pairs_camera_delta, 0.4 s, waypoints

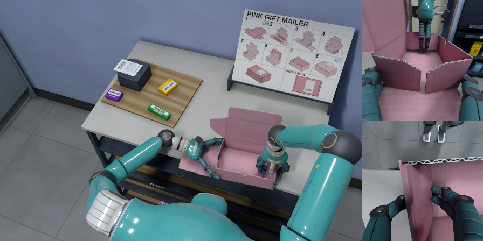R 341 190 1389, 9 59 80, -95 -18 24, 33, tips 0 -25 145, 12 25 147, -12 25 147. L 161 152 1438, 94 35 -2, -30 78 -55, 126, tips 0 81 142, 12 -82 142, -12 -80 143. Base. Camera 2129, -8 -60 -80

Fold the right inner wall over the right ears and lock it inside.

R: position x=+1 y=+1 z=+1 grip=-1 thumb thumb_x=+0 thumb_y=+0 thumb_z=+0 index index_x=+0 index_y=+0 index_z=+1 middle middle_x=+0 middle_y=+1 middle_z=-1 | L: position x=+0 y=+0 z=+0 rotation rx=+0.0 ry=+0.1 rz=+0.1 thumb thumb_x=+0 thumb_y=-4 thumb_z=+2 index index_x=+0 index_y=+0 index_z=+0 middle middle_x=+0 middle_y=+8 middle_z=+4 | base forward=+0 left=+0 turn_left=+0.0
